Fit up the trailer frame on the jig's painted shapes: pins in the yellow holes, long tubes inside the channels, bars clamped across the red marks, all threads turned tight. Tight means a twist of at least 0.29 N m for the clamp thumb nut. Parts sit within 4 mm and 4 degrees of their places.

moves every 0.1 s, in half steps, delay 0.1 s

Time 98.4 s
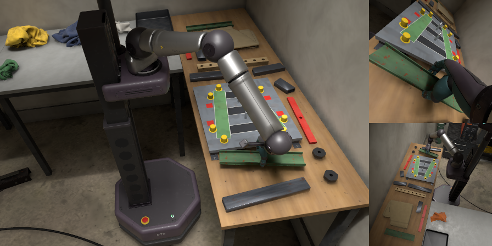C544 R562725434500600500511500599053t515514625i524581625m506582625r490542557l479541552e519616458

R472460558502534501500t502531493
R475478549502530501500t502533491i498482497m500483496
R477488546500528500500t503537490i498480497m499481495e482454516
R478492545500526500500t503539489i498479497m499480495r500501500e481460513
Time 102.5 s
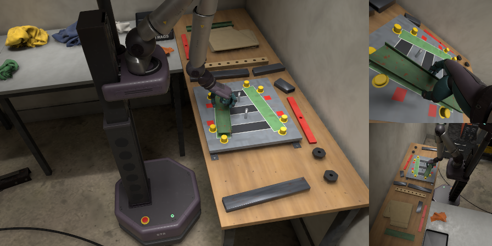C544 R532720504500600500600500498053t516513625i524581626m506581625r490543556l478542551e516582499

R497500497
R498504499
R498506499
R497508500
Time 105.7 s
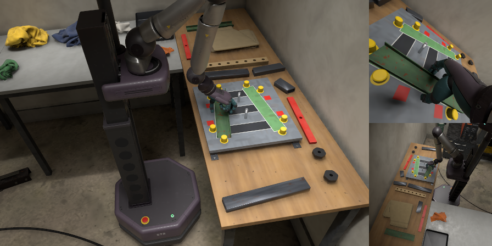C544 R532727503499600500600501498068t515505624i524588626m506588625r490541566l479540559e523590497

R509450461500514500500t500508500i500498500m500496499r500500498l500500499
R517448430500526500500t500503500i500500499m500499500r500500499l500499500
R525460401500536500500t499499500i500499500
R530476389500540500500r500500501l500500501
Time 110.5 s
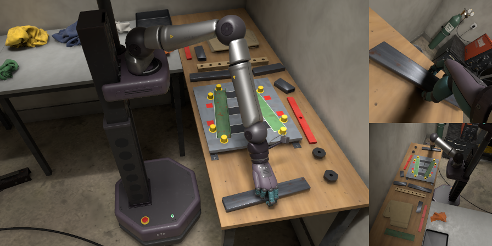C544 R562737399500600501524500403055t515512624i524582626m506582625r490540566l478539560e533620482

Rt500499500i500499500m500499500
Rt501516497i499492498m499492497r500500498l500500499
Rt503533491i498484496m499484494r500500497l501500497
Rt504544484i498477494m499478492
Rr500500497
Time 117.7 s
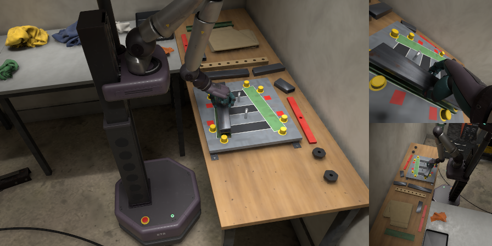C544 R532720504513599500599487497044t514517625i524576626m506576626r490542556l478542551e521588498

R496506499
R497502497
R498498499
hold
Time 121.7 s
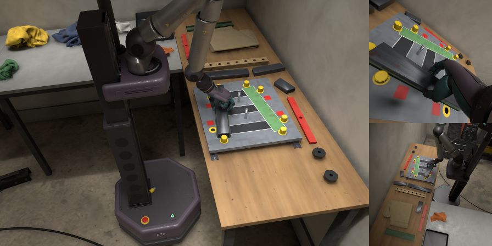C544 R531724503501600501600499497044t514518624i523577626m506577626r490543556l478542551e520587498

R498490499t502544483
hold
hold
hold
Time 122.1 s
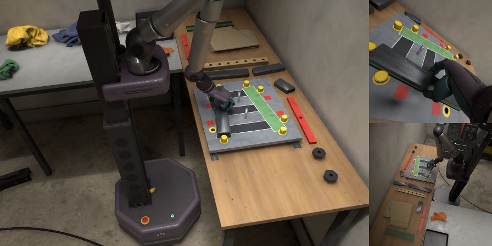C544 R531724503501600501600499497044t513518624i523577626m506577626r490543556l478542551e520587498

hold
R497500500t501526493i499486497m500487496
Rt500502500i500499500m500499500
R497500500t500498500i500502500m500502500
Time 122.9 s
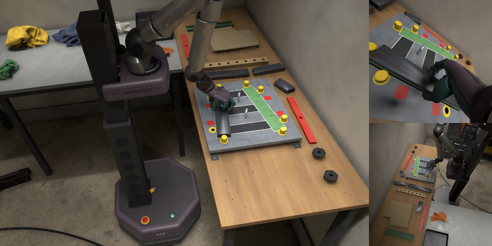C544 R530724503501600501600499497058t514511624i523584626m507584626r490543557l478541551e521587498

R498500499t501500501i500498500m500499500r500499506l501499505
Rt501503501m500496500r500500504
Rr500501503l500500503
Rr500500502l500499502
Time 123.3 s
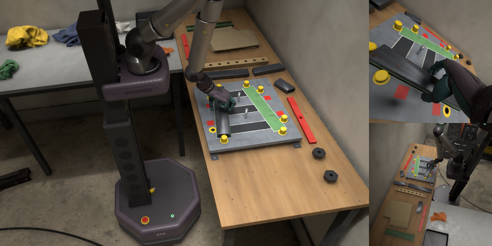C544 R531724503501600501600499497061t515509625i523584626m507585625r490541563l479540557e521587497

R498498499r500500502l500500502
Rr500500502
R498496499l501500501
R497494500
R497488500
R497476500
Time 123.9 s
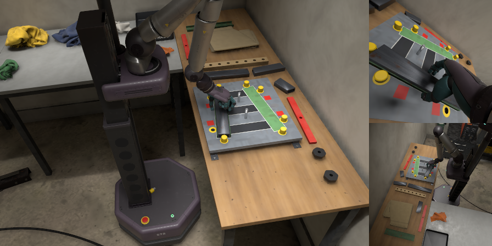C544 R530724503501600501600499497060t515509625i523584626m507585625r490541566l479539559e520587497

R498458499
R497442497
R498432499
R496436499
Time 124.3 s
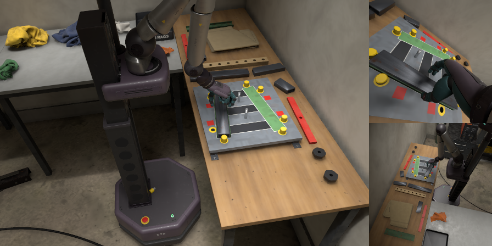C544 R530716503501600501600499497060t515509625i523584626m507585625r490541566l479539559e514580498

R498450499
R498468499
hold
hold
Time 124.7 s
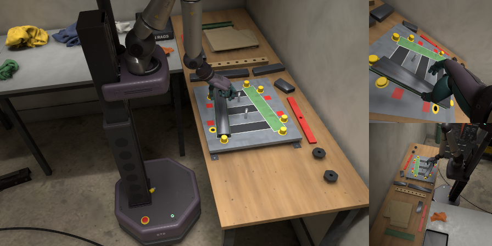C544 R530708503501600501600499497060t515509625i523584626m507585625r490541566l479539559e503570500

hold
hold
Rt500498500i500503500m499496499
Rt500492501i498510501m499482491
Rt500485500i494517500m499463471
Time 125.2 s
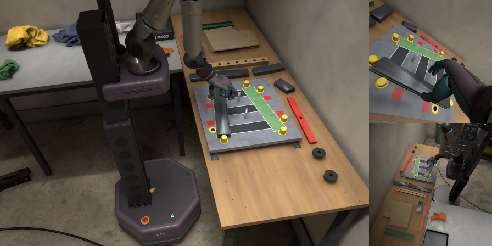C544 R530708503501600501600499497061t515508625i523586626m506582625r490541566l479539559e502569500

Rt500482498i494517498m500467459
Rt500486497i494511497m501479461
Rt500492498
hold
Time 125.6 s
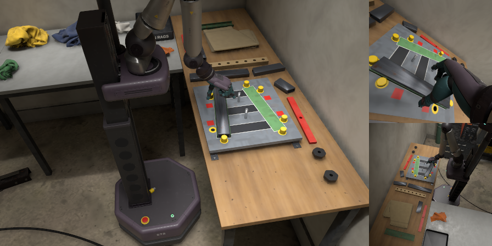C544 R530708503501600501600499497070t515490623i516604624m506545581r490541566l479539559e502569500

Rm500499496
hold
B500500497
B500500490
B500500482
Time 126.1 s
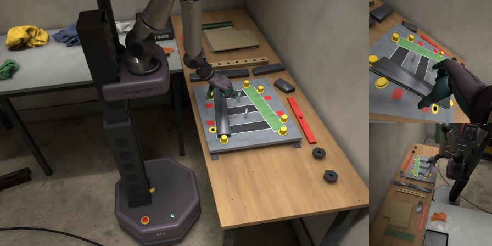C544 R530708503501600501600499497072t515488623i515606624m506543574r490541566l479539559e502569500

B500500474
B500500467
B500500460
B500500454
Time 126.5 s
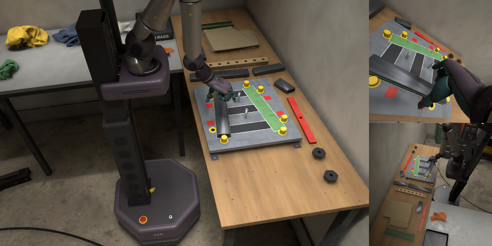C544 R530708496501600501599499490072t515488623i515606624m506543574r490541566l479539559e501569495

B500500447
B500500441
B500500436
B500500431
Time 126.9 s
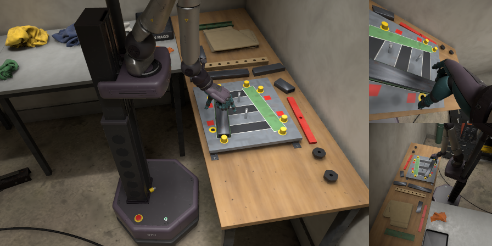C544 R528708482501600501597499475072t515488623i515606624m506543574r490541566l479539559e499569485

B500500427
B500500423
B500500420
B500500417
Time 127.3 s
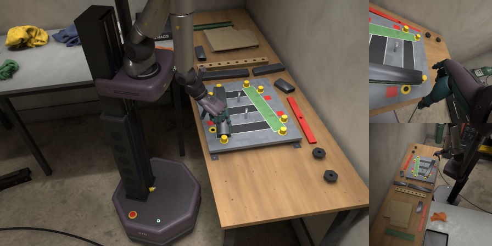C544 R521708463501600501589499454072t515488623i515606624m506543574r490541566l479539559e493569473

B500500416
B500500415
B500500415
B500500415
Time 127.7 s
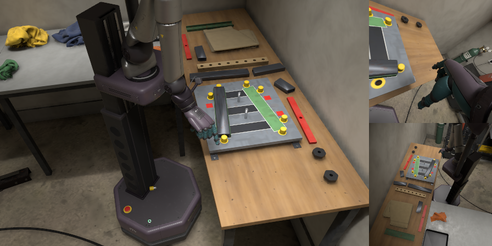C544 R508708444501600501575499434072t515488623i515606624m506543574r490541566l479539559e483569460

B500500417
B500500419
B500500421
B500500424
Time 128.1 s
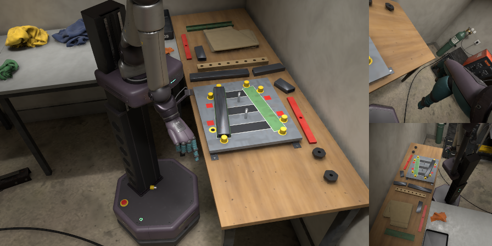C544 R490708429502600500556499417072t515488623i515606624m506543574r490541566l479539559e470569450

B500500429
B500500434
B500500438
B500500443
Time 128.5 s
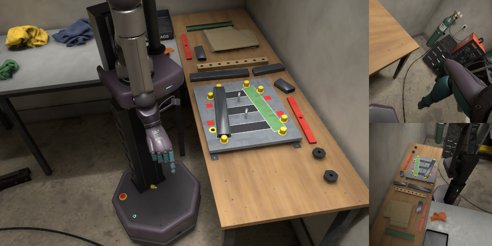C544 R472708419502600500537499407072t515488623i515606624m506543574r490541566l479539559e458569444

B500500450
B500500457
B500500464
B500500470
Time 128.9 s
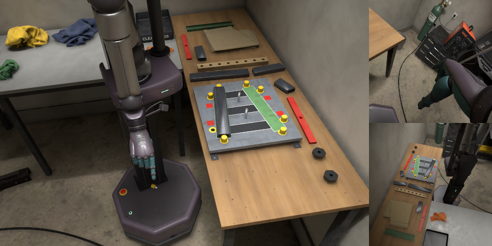C544 R459708415502600500523499403072t515488623i515606624m506543574r490541566l479539559e448569442

B500500478
B500500486
B500500494
hold
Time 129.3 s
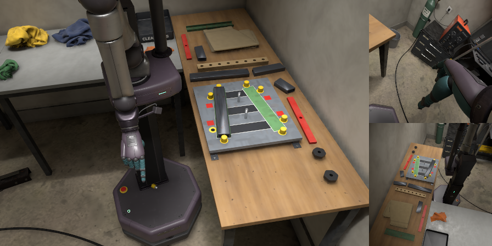C544 R452708413502600500516499401072t515488623i515606624m506543574r490541566l479539559e443569441

hold
R499500502
R499504502
R499512502e500512500
R499522502e500522503
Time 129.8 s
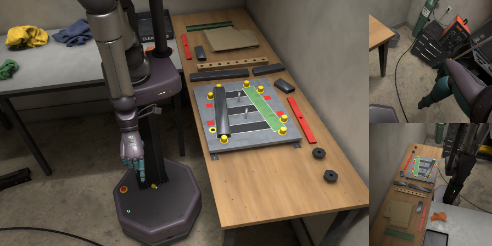C544 R452708413501600500515499401072t515488623i515606624m506543574r490541566l479539559e443569441

R499530502e499532504
R499538502e499538504
R499546502e499546502
R499554502e501556496
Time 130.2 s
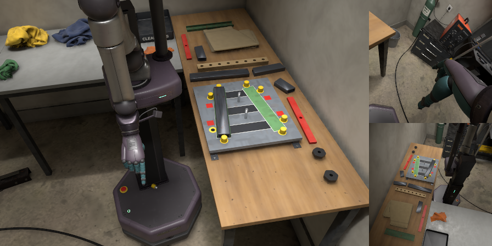C544 R452713413501600500515499401072t515488623i515606624m506543574r490541566l479539559e443574441

R499562502e502562486
R499560502e500562487
R499558502e501558490
R499552502e500554497
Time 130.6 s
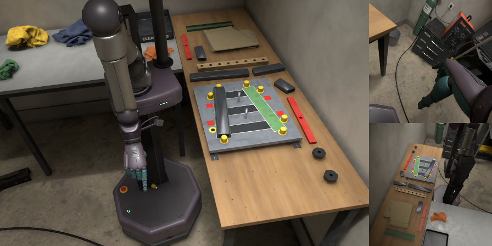C544 R452723413501600500515500401072t515488623i515606624m506543574r490541566l479539559e443584439

R499550502e500552500
R499550502e500552500
R499548502e500550503
R499550502e500552500
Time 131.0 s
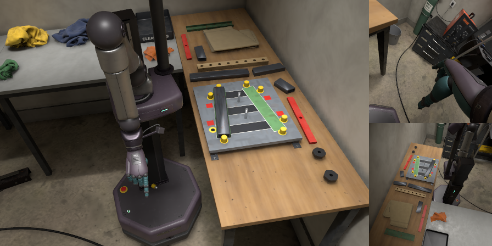C544 R452733413501600500515499401072t515488623i515606624m506543574r490541566l479539559e443594439

R499548502e500550503
R499552502e501552498
R499550502e500552500
R499550502e500550500
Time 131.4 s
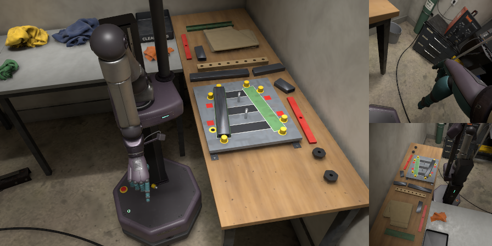C544 R452741413501600500515499401072t515488623i515606624m506543574r490541566l479539559e444603439

R499548502e500548503
R499550502e500552500
R500550503e500552500
R500550503e500552500
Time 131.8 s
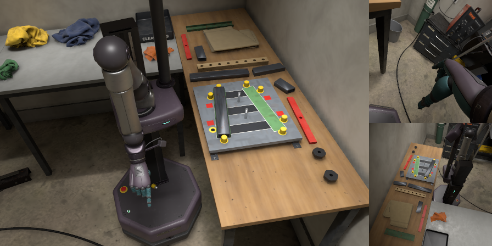C544 R452750413501600500515499401072t515488623i515606624m506543574r490541566l479539559e444611439

R499548502e500550503
R499548502e499548504
R499550502e499552502
R499554502e500554497
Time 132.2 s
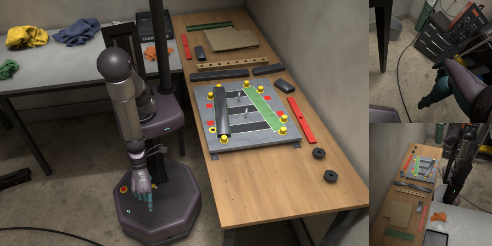C544 R452759413501600500515499401072t515488623i515606624m506543574r490541566l479539559e444620439

R499552502e500552500
R499550502e502552501
R499550502e502550501
R499550502e500552500
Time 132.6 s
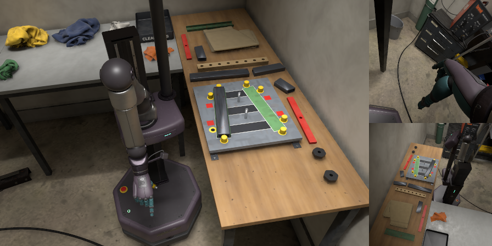C544 R452768413501600500515499401072t515488623i515606624m506543574r490541566l479539559e443629439

R499550502e499550502
R499550502e499552502
R499550502e500552500
R499550502e500552500
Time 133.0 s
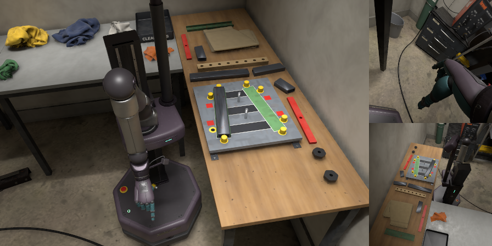C544 R452777413501600500515499401072t515488623i515606624m506543574r490541566l479539559e443638439

R500550500e500550500
R500550500e500552500
R500550500e500550500
R499546502e500548506
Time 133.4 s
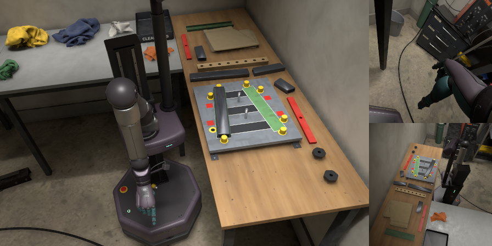C544 R452785413501600500515499401072t515488623i515606624m506543574r490541566l479539559e443647439

R499540502e498542514
R499532502e499532517
R499522502e500524513
R499514502e500514506
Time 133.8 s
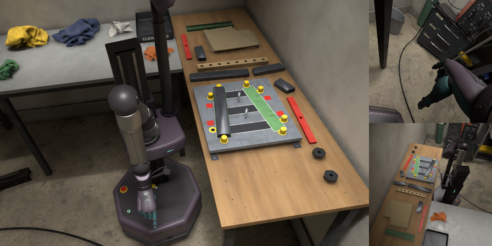C544 R452794413501600500515499401072t515488623i515606624m506543574r490541566l479539559e443655441

R499506502e501506498
hold
hold
hold
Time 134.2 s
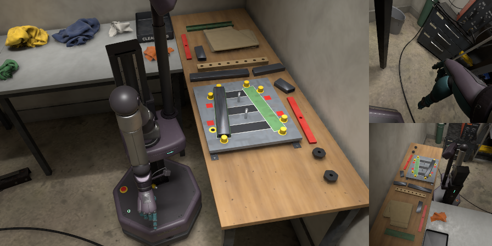C544 R452795414501600500515499401072t515488623i515606624m506543574r490541566l479539559e443656441

hold
R499506502500496500500t500516502i500489502
R499512504500490497500
R497526510501480496500t500514501i500487501
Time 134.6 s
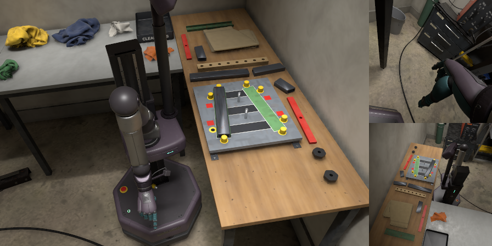C544 R452796414501600500517499401061t515495625i515600625m506543574r490541566l479539559e443656441

R497538516502470491500t500509500i500489500
R499548520503462490500t500509500i500489500
R498554522503456490500t500511500i500489500
R498556522503454490500t500499500i500500499
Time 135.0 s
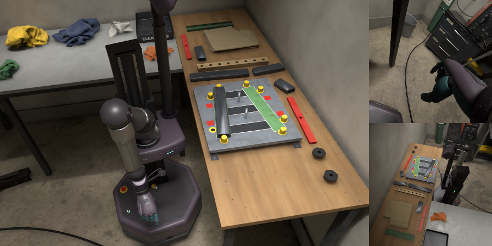C544 R452802416506600502534500406040t515509625i515585626m506543574r490541566l479539559e436663433

R496556523505454491500t501510499i501490499m500500499r500500499l500500499
R496556523506454490500t500501499i500495500m500501500r500499500l500500501
R496558523506454490500l500500501
R498558522508454491500t500504500i500495500l500500501
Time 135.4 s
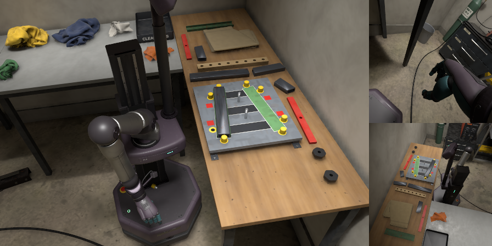C544 R452812420510599507559500419030t515516624i516577625m506544574r490540566l479539560e425674425

R499558523506454492500t501520497i502481496m500500498r500501498l500500498
R499556523508454494500t500505500i500495500m500499500r500501500l500500499
R498556522508454494500t499496500i499506500r500500501
R499556520509454495500i498512502m500500501l500500501
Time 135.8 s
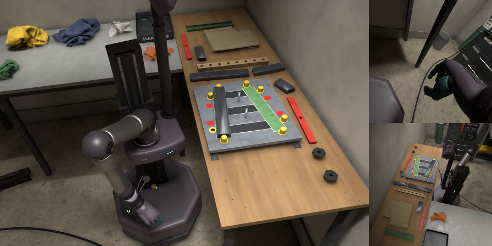C544 R452822424512598515579500438015t516525623i516567624m506543573r490541565l479539559e418685419

R500556521509454495500
R500558521509454495500
R499558523509454495500i500501500
R500556528511454496500
